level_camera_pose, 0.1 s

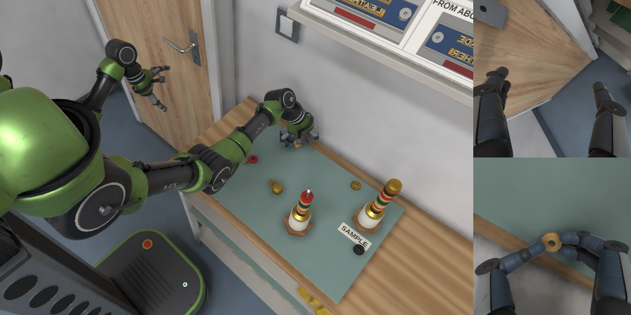R 201 959 697, 6 100 0, -100 6 6, 20, tips 0 -18 128, 12 18 131, -12 18 131. L -283 858 883, 37 76 54, -3 59 -81, 126, tips 0 75 145, 12 -74 147, -12 -74 147. Base. Camera 1775, -2 83 56, 100 2 0
R550740424506600500400506506020t500500500i500500500m500500500 L429715471537576554497559419126t500500500i500500500m500500500 B500500500

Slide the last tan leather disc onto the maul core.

R550739424505600500400505506005t500508497i500493497m500494497
